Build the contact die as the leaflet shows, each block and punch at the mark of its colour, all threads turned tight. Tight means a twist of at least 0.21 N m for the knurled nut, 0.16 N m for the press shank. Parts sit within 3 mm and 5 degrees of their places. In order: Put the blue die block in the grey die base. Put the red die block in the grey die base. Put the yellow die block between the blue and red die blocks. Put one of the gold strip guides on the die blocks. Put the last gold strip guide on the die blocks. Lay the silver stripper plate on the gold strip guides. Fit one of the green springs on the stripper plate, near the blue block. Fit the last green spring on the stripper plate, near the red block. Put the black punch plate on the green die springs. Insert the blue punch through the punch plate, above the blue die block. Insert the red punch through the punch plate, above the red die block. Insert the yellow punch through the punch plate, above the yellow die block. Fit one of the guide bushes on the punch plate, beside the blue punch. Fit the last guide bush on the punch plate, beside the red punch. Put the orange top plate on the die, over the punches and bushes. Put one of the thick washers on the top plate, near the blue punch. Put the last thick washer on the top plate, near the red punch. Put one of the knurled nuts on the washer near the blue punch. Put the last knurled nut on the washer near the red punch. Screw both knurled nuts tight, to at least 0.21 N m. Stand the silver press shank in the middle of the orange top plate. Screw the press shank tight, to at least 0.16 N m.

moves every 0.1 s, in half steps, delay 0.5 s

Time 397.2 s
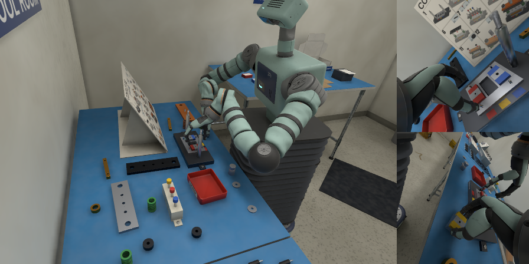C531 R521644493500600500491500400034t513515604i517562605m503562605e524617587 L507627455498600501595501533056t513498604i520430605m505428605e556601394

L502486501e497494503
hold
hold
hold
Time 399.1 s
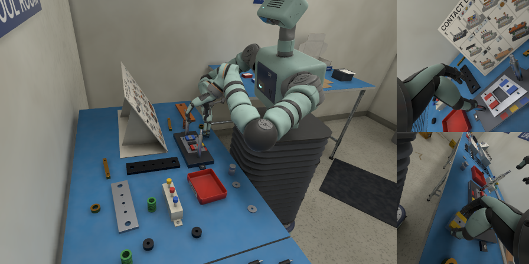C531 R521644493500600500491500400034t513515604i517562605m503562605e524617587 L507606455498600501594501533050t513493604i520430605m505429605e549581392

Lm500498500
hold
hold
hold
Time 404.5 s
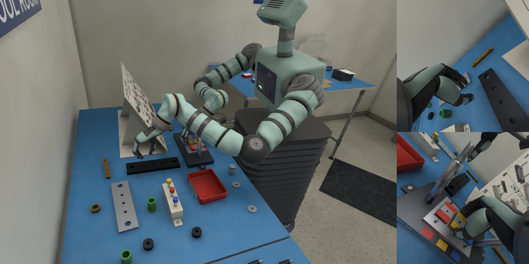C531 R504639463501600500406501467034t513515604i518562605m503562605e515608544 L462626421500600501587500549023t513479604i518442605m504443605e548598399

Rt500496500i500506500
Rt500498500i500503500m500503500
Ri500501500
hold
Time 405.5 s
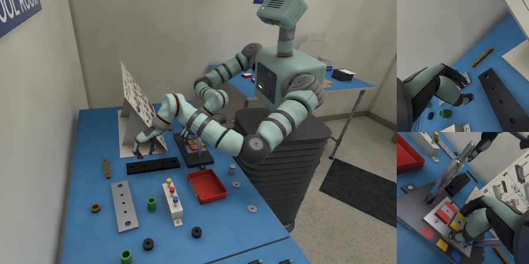C531 R504639463501600500405501467048t512509605i518569605m503569605e515608544 L462626421500600500587500549023t513479604i518442605m504443605e548598399

R472396562t500501500i500497500m500498500
R461408590500502500500t500504500i500495500m500495500
R451430612t500504500i500496500e476468595 L503496505
R447472619502502501500m500495500e498508607
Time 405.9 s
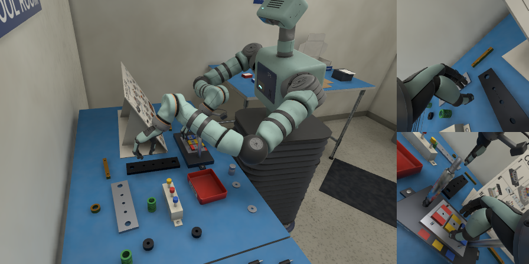C531 R504632464501600500405501467042t512512605i518566605m503566605e513605543 L462626421500600501587500549023t513479604i518442605m504443605e548598399

R446516617t500505499i500496499m500498500e521544606
R454554598t501515497i500490498m500495499e539570591
R466576575t500501500i500499500m500499500
R483572545t501509498i500495499m500496499
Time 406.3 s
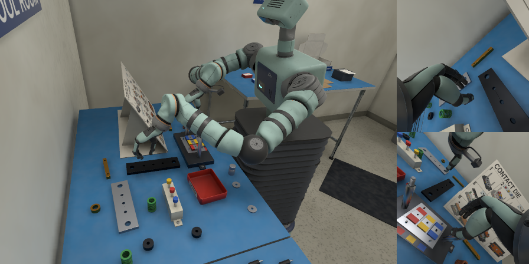C531 R498611476501600499405500468033t513516604i518561605m503562605e506594553 L462626421500600501587500549023t513479604i518442605m504443605e548598399

R494550519t499494501i500505501m500501500
R500526506i500504501
R502508501m500502501
hold
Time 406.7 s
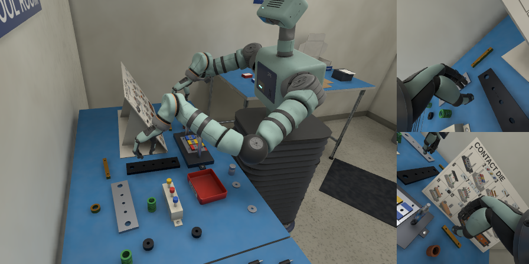C531 R487613500500600499405500468020t513524604i518555604m503558605e510601575 L462625421500600500587500549023t513479604i518442605m504443605e548598399

hold
hold
B501504497
L502496501 B506515488
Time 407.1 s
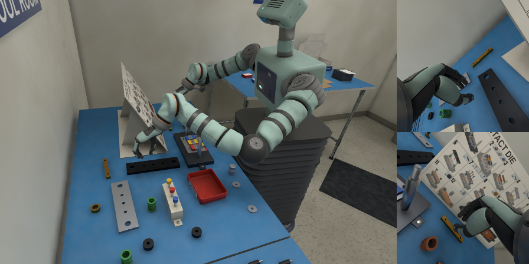C531 R484625506500600500405500468019t513524604i518556605m503557605e516610582 L462625421500600500587500549023t513479604i518442605m504443605e548598399

B512530476
B516541467
B517546464
B516543466
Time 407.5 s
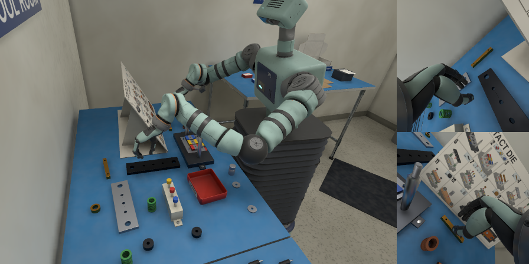C531 R484625506500600500405500469023t512522604i518557605m503558605e516610582 L462625422500600500587500549023t513479604i518442605m504443605e548598399

B512533474
B507517486
hold
hold
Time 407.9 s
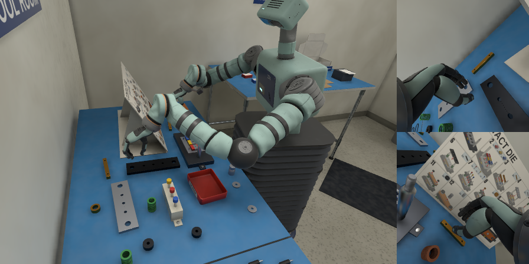C531 R481625501500600500403500476023t512522604i518557605m503558605e519610575 L453625419500600500591500542023t513479604i518442605m504443605e539598391

hold
hold
hold
hold
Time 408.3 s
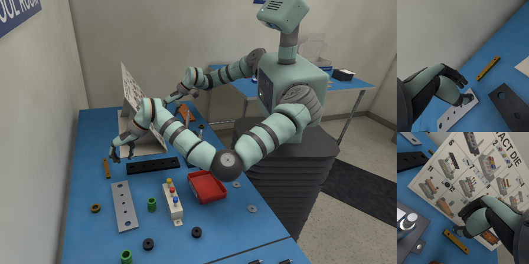C531 R478625496500600500402500483023t512522604i518557605m503558605e522610568 L445626415500600501593500536023t513479604i518442605m504443605e527598382

hold
hold
hold
R502496502 L500498500
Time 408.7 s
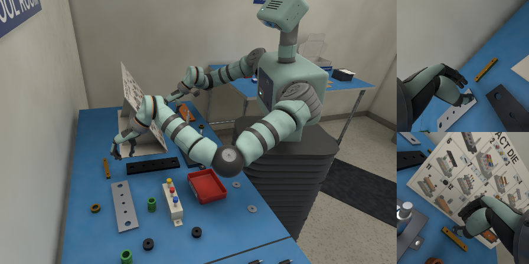C531 R479625497500600500402500482023t512522604i518557605m503558605e521610568 L445625417500600500593500536023t513479604i518442605m504443605e527598382

R497498516 L487502492500498500500
R494504533 L473508483
R490522555 L450528472500496500500
R487542569 L435546466500492502500
